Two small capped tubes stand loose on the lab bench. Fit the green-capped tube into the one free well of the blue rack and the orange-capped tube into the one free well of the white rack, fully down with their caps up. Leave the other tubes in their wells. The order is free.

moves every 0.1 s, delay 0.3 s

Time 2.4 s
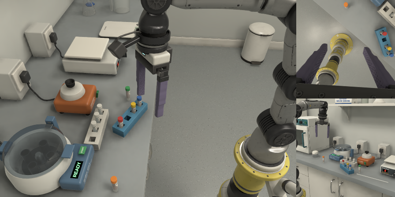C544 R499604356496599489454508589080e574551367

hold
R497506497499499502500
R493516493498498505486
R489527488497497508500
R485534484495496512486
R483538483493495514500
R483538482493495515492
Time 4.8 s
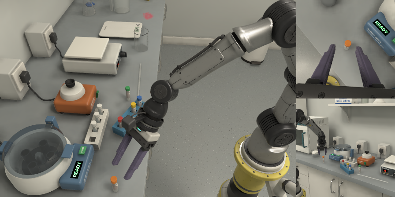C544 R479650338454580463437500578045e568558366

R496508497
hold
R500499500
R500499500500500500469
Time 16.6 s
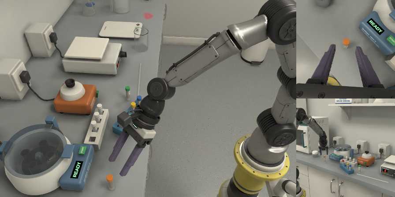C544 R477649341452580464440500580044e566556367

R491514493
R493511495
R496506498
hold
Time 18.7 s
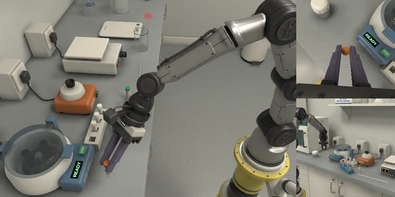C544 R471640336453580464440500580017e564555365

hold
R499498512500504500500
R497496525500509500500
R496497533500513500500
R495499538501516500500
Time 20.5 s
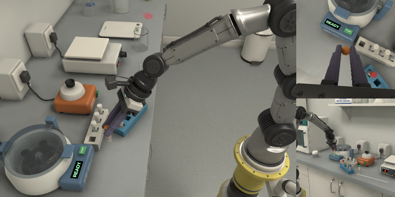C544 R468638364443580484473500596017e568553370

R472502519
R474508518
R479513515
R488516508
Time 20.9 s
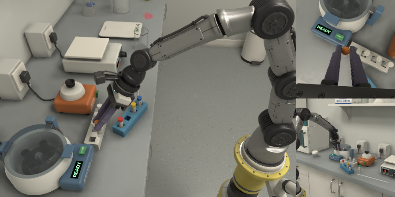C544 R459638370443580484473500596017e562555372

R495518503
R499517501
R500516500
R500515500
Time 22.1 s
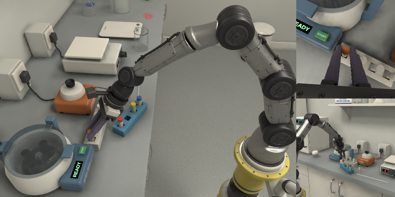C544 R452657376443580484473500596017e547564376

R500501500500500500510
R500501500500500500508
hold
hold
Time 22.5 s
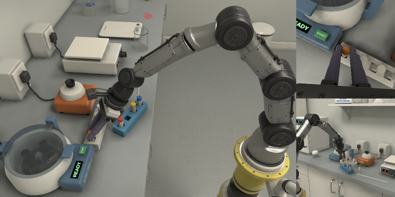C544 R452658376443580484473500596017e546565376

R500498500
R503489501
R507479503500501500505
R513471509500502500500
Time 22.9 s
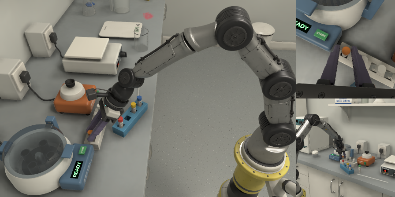C544 R452658376443580484473500596025e546565376

R519468517500503500518
R525475529500504499500
R528485539500505499500
R529493544500506499500
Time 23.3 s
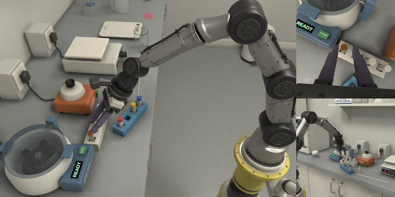C544 R456648379442580485475500597037e552561376

R528498546500507499500
R528500546500507499500
R528501546500507500500
R528501547501506500500
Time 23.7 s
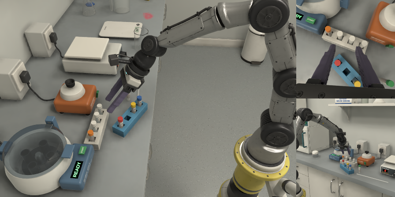C544 R467642393442581489482500598044e564556379

R527503546501506499500
R521507543500506499500
R514512538500505499500
R505515524
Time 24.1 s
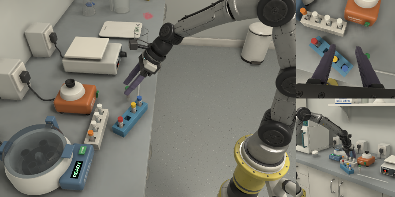C544 R480642414441581495492500600044e571555383

R497514511500502500500
R496508504
hold
R500500500
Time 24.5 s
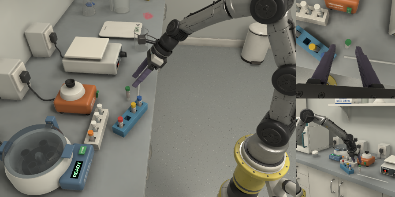C544 R487647430442581499498501600044e570557389

hold
R499502500
R494509500
R489516500
R487518500
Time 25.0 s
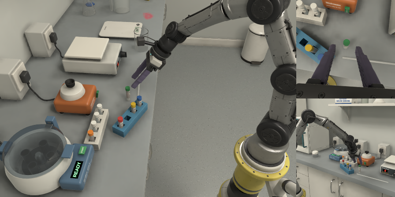C544 R486648431442581499500500600044e569557391

R488517501
R490514501
R492511500
R495506500
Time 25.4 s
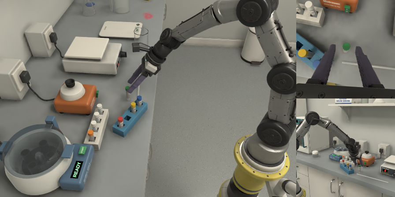C544 R482655431442581499499501600044e564560393

hold
hold
R501499500501500500470
hold
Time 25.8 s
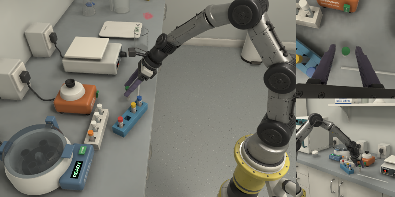C544 R479659431442581499500500600044e560563396

hold
hold
R500498500
R500488500
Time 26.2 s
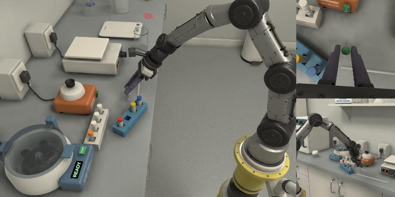C544 R479659431442581500500500600023e560563395

R500476500500500500496
R500465500
R500459500
R500466500
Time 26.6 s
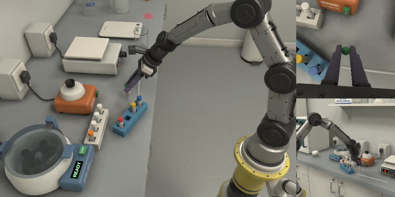C544 R479657431442581500500500600017e561562395

R500478500
R499489500
hold
hold
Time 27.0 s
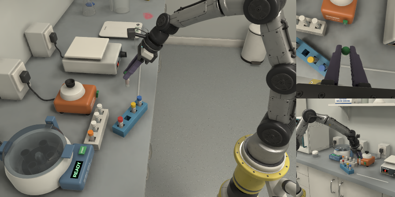C544 R479640431442581500500500600017e566557390

hold
hold
R500499490499493500500
R500498479500484500500
R501498474500479500500
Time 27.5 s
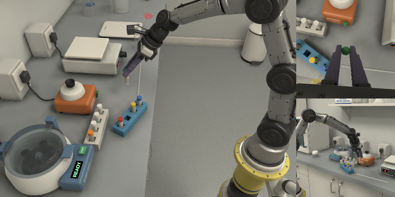C544 R479638431442581500500500600017e567556390

R501499473499479500500
R500501477500482500500
R500502483500487500500
R501502491500493500500
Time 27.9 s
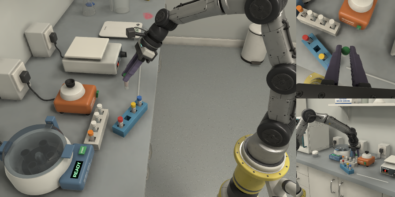C544 R479638424443581488480500598017e567557390

hold
hold
hold
R501500489
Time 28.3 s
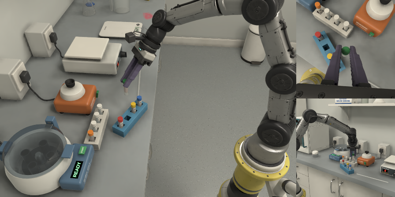C544 R479638416447581477460500592017e565557390

R501500477
R502501470
R503503468
R503509473
R502515481
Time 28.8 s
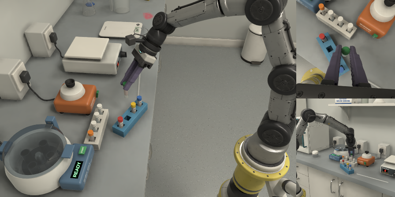C544 R479638411447581477460500592017e567556387

R501518490
R500518497
R500516500
R500515500
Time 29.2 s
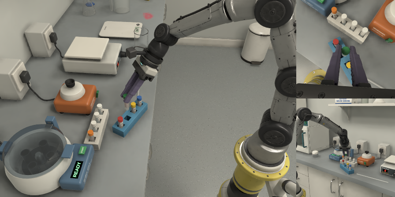C544 R480641400447581477460500592017e569555382

R500513500
R500513500
R500513501
R500513500
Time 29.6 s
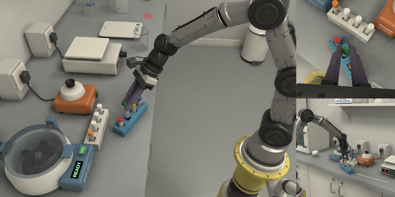C544 R480650398447581477460500592017e566557384

R500511500
R500508500
R500505500
hold
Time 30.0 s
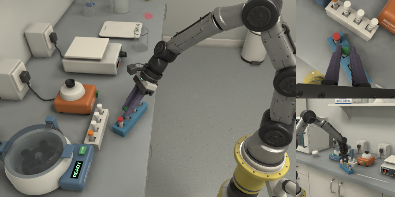C544 R480656398447581477460500592017e563559385

hold
R500501500500500500510
R500501500500500500508
hold
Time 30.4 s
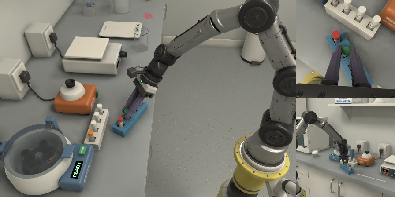C544 R480658398447581477460500592017e562560386

hold
R501494501
R504486502
R508475503500500500520
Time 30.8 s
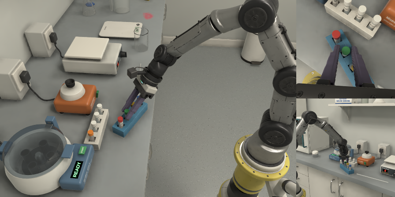C544 R480658398447581477460500592025e562560386

R511465505
R514461507500500500540
R515462507500500500535
R513469505
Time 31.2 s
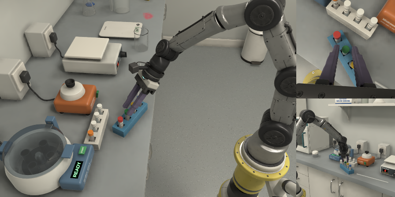C544 R482652399446581477460500592034e566557384

R509479504
R505488503
hold
hold
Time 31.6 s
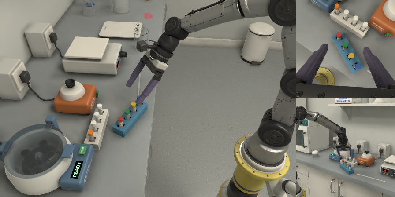C544 R488636402446581477460500592080e576553380

R500500500
hold
hold
hold
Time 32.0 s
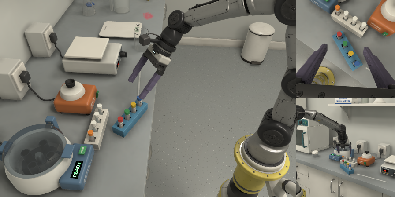C544 R489633403446581477460500592080e578552379

hold
hold
hold
hold
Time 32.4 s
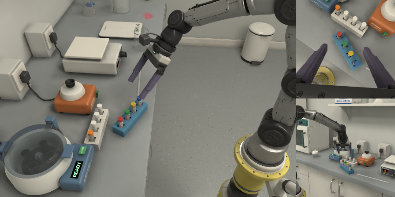C544 R489632403446581477460500592080e578552379

hold
hold
hold
hold
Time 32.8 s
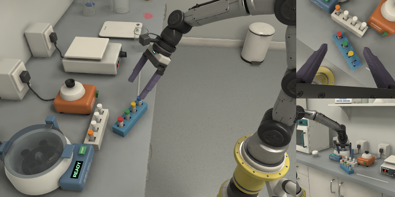C544 R489632403446581477460500592080e578552379

done
